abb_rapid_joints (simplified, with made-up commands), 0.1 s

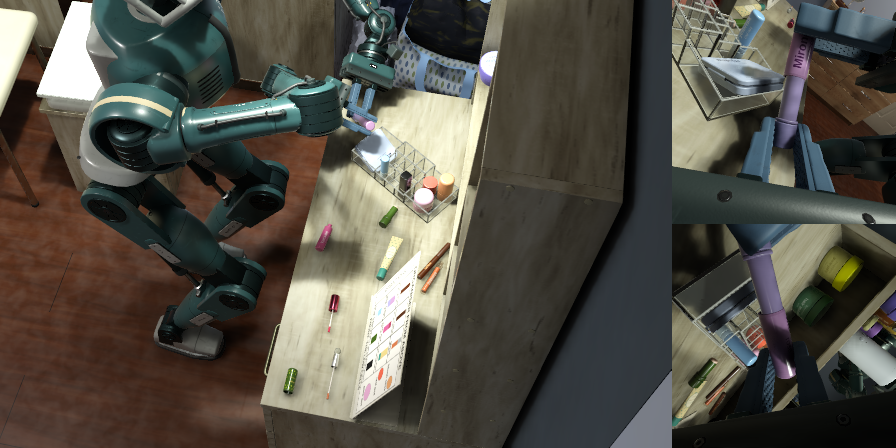R joints 99 -15 -127 112 -143 95 2, 412 66 111, 89 1 -46, 30 75 59, 19. L joints 46 61 -79 98 -32 50 -77, 378 134 52, -7 -94 -34, -89 -9 44, 19. Torso joints 339. Base. Camera 556 -1139 1722, -9 51 -86, 98 18 1
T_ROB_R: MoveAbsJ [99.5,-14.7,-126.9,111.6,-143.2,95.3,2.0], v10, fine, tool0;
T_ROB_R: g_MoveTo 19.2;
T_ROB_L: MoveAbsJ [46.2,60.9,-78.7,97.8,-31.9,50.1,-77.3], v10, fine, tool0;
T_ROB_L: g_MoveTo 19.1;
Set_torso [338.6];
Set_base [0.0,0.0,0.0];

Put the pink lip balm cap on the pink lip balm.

T_ROB_R: MoveAbsJ [99.4,-14.8,-126.9,111.4,-143.1,94.9,1.6], v20, fine, tool0;
T_ROB_R: g_MoveTo 0.2;
T_ROB_L: MoveAbsJ [46.0,60.9,-78.5,97.7,-31.5,50.1,-77.7], v20, fine, tool0;
T_ROB_L: g_MoveTo 0.4;
Set_base [0.0,0.1,0.0];
